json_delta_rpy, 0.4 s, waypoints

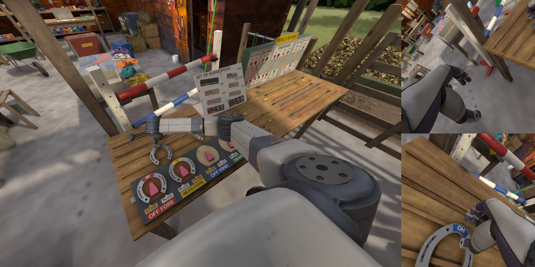R 649 -94 911, -8 1 -100, 99 -11 -8, 37, tips 15 21 124, 21 73 126, 4 73 125, -13 73 122, -27 75 109. L 530 399 1147, 0 0 -100, -94 34 0, 67, tips 15 -6 124, 24 -87 126, 6 -88 125, -10 -41 66, -22 -39 60. Base. Camera 116 -44 1524, 55 -37 -75, -55 -83 0

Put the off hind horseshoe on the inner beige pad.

{"right": {"position": {"x": 4.4, "y": -3.9, "z": -33.3}, "rotation": {"roll": -0.1, "pitch": -1.0, "yaw": -0.3}, "thumb": {"thumb_x": 0.1, "thumb_y": -0.2, "thumb_z": 0.0}, "index": {"index_x": -0.1, "index_y": -0.2, "index_z": 0.0}, "middle": {"middle_x": 0.0, "middle_y": 0.1, "middle_z": 0.0}, "ring": {"ring_x": 0.0, "ring_y": 0.1, "ring_z": 0.0}, "little": {"little_x": 0.3, "little_y": -0.3, "little_z": 0.0}}, "left": {"position": {"x": -0.3, "y": 0.1, "z": 0.1}, "thumb": {"thumb_x": 0.1, "thumb_y": -0.1, "thumb_z": 0.0}, "index": {"index_x": 0.0, "index_y": -0.1, "index_z": 0.0}, "middle": {"middle_x": 0.0, "middle_y": 0.2, "middle_z": 0.0}, "ring": {"ring_x": 0.0, "ring_y": 0.0, "ring_z": -0.2}, "little": {"little_x": 0.6, "little_y": 0.1, "little_z": -0.5}}, "base": {"forward": 0.0, "left": -0.1, "turn_left": 0.0}}
